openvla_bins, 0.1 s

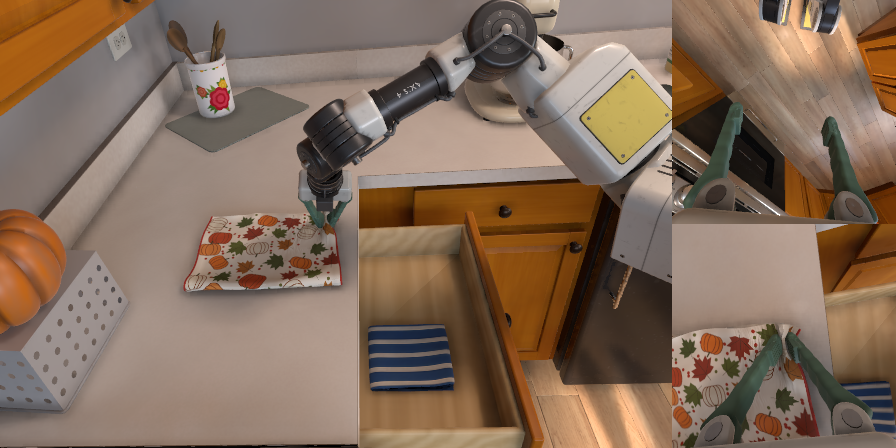R -23 -10 1047, -2 46 89, 100 2 1, 6. L 499 369 535, 8 79 61, 68 40 -61, 124. Camera 1561, -8 -79 -61

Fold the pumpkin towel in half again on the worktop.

126 123 125 128 128 128 11 128 128 128 128 128 128 255
